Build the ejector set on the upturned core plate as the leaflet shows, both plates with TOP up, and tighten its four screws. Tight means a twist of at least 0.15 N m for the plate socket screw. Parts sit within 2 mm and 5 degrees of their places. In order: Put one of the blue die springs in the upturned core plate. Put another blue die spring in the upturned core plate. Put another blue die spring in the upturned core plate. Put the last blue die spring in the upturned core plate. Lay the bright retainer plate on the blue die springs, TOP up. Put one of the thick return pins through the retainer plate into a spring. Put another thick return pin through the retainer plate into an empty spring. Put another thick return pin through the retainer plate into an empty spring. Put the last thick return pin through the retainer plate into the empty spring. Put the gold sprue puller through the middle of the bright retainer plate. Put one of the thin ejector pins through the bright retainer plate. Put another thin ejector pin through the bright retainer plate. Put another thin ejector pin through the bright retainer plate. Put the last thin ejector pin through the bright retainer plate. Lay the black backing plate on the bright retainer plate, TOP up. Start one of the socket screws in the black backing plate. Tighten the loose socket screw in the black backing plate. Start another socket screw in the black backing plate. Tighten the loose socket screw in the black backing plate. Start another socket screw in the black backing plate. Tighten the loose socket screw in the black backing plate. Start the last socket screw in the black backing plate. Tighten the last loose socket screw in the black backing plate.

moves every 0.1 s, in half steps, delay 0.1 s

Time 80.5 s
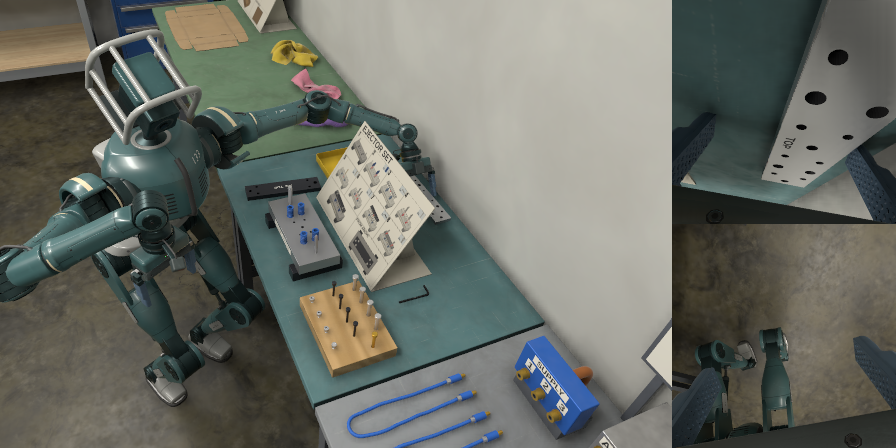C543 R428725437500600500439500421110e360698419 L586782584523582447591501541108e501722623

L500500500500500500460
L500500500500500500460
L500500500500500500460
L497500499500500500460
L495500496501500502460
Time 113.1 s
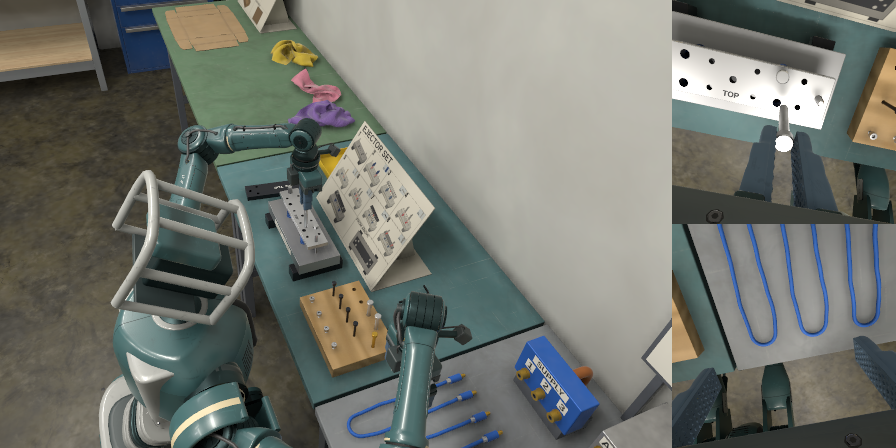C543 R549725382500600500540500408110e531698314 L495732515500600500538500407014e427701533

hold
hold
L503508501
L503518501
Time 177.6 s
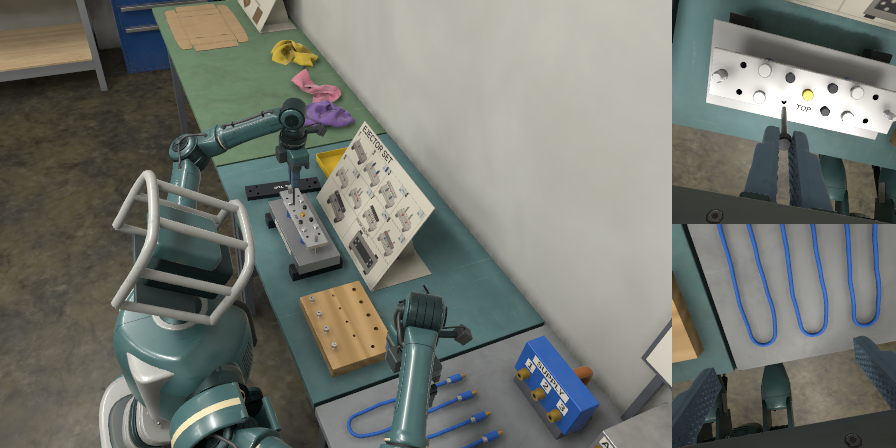C543 R549725382500600500540500408110e531698314 L488730535499600500538500408010e421708535

L501526502
L500520500
L500516500
L500514500
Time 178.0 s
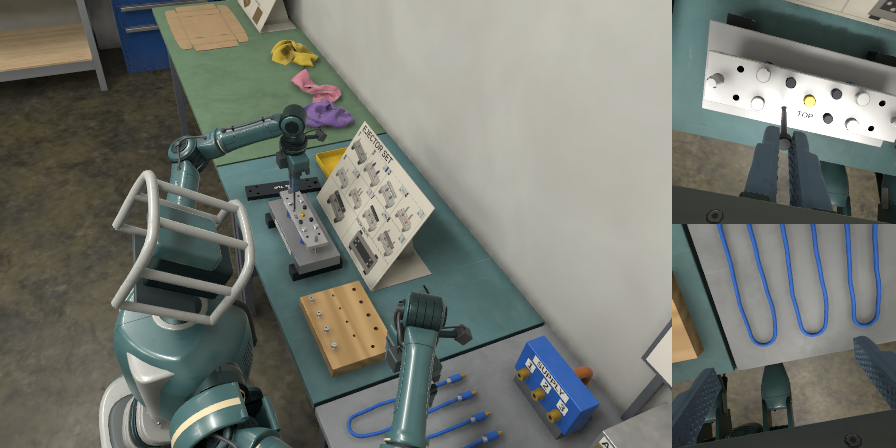C543 R549725382500600500540500408110e531698314 L488735535500600501538501408010e419710535

hold
hold
hold
L500518500
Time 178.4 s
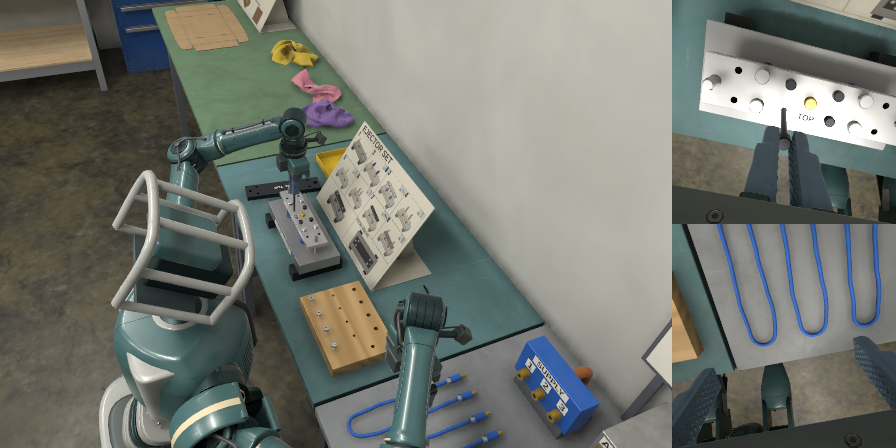C543 R549725382500600500540500408110e531698314 L488737535500600501538501408010e419710535

L500538500e486506500
L500550500
L500550500
L500550500
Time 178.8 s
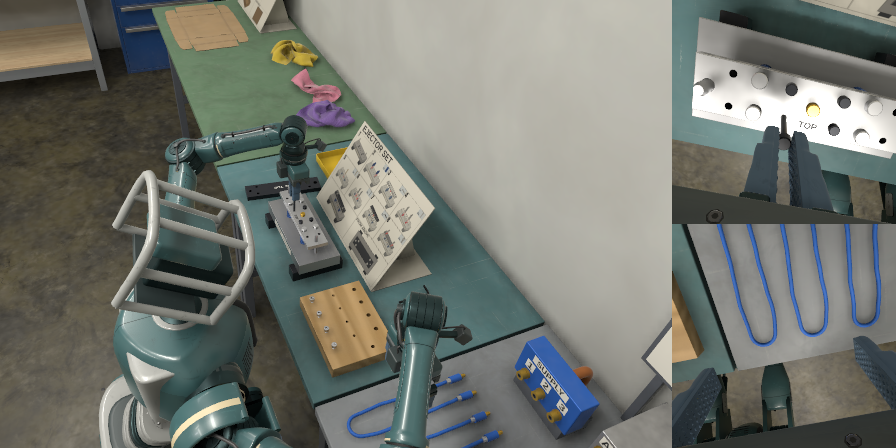C543 R549725382500600500540500408110e531698314 L488745535500600501538501408010e416713536

L500544500499500498500
L500534500
L500522500
L500510500
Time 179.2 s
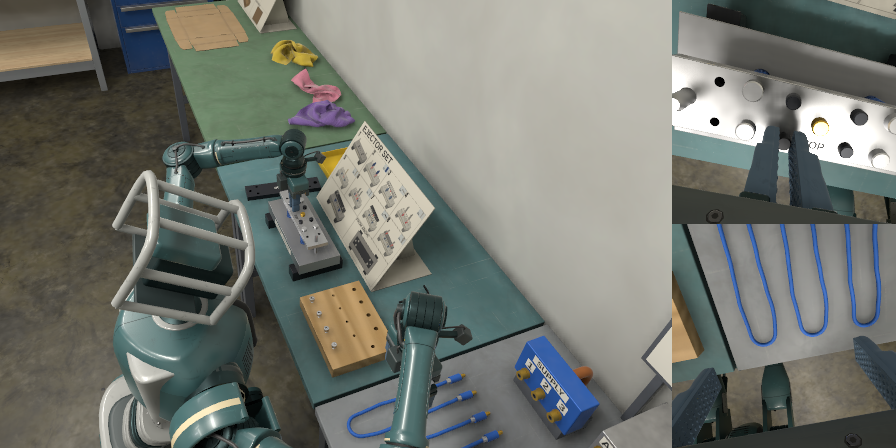C543 R549725382500600500540500408110e531698314 L488754535500600500538500408010e415715536

hold
hold
L500502500500500500510
L500502500500500500507
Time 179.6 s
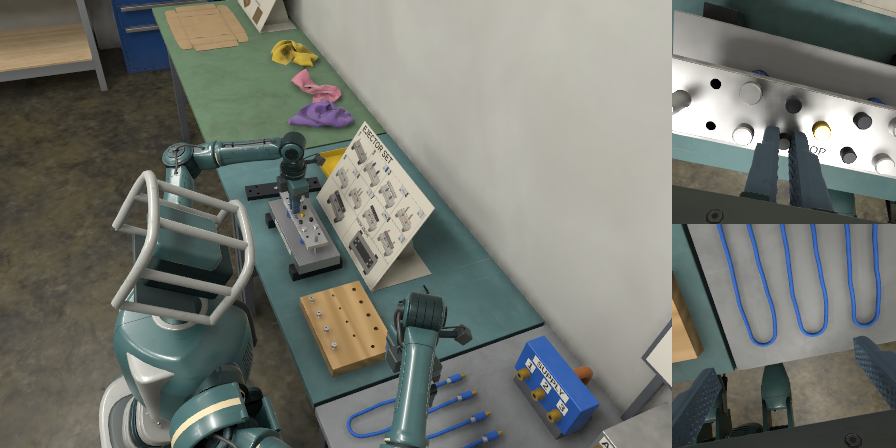C543 R549725382500600500540500408110e531698314 L488754535500600500538500408010e415715536

hold
hold
L499484503
L499458503
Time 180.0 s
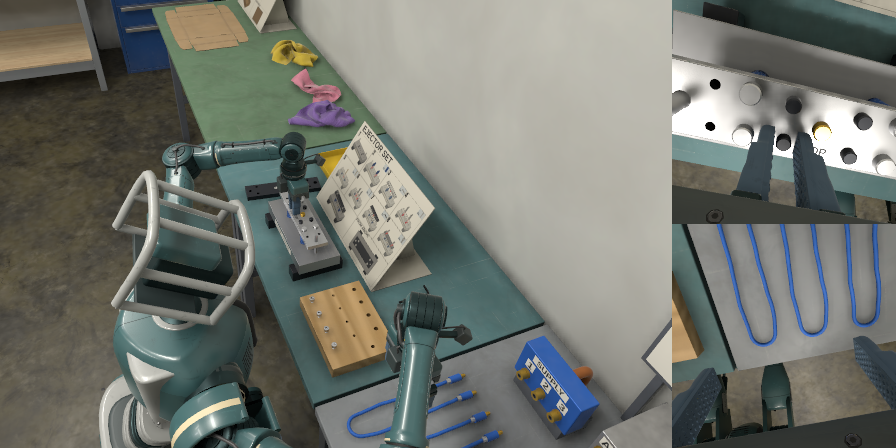C543 R549725382500600500540500408110e531698314 L488754535500600500538500408017e414716536

L495448522500502500540
L488460558500504500540
L481482589500506500540
L477498603501506502540
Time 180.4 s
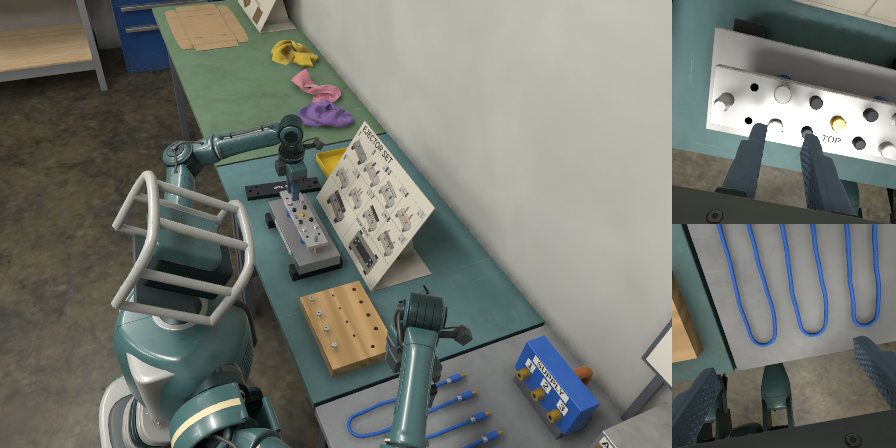C543 R549725382500600500540500408110e531698314 L486745543501600500537500407034e415714536

L475506609501506502538
L477508608500508500500e510494501
L477510608500508500500e520488501
L477510608503508501500e530490502
